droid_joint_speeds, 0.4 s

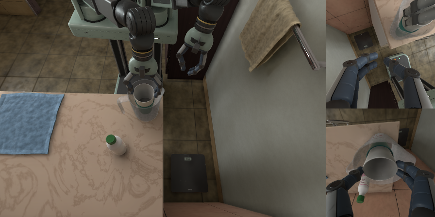R joints -36 108 195 -8 -96 -59, 585 171 163, 24 0 -97, -4 100 -1, 71, tips 0 -46 145, 12 41 146, -12 43 147. L joints 27 118 66 15 -108 50, 496 326 203, 25 -15 -96, -33 -94 6, 13, tips 0 15 145, 12 -14 147, -12 -15 147. Torso joints 678. Camera 894 235 668, -44 2 -90, -6 100 5

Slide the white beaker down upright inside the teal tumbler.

[0.00, 0.00, 0.001, 0.00, 0.00, 0.00, 0.38, 0.000, -0.031, 0.001, 0.000, 0.024, 0.001, 0.000, 0.025, 0.001, 0.00, 0.00, 0.000, 0.00, 0.00, 0.00, 0.90, 0.000, 0.000, 0.000, 0.000, 0.000, 0.000, 0.000, 0.000, 0.000, 0.000]
